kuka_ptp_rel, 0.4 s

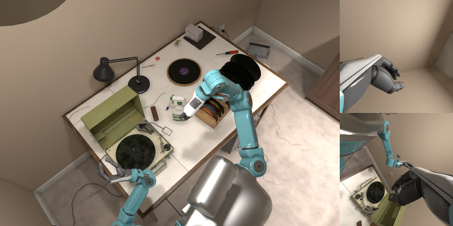R joints 124 32 -49 84 115 -106 -31, 405 -141 612, 37 -2 -93, -12 99 -7, 12, tips 15 33 124, 21 61 126, 5 61 125. L joints 57 34 -50 130 120 100 -12, 495 267 543, 76 2 65, -4 -100 8, 18, tips 15 -31 124, 21 -63 125, 4 -63 125. Torso joints 298. Base. Camera 6 253 1609, 40 -29 -87, -66 -75 -5

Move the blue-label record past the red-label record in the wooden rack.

R: PTP_REL {A1 0.04, A2 -0.18, A3 -0.05, A4 -0.07, A5 -0.08, A6 0.02, A7 0.06}
R: GRIP(12.7)
L: PTP_REL {A1 -0.10, A2 0.16, A3 0.11, A4 0.04, A5 0.11, A6 -0.04, A7 0.14}
L: GRIP(17.8)
SET_base({forward 4.3, left -58.8, turn_left 0.02})
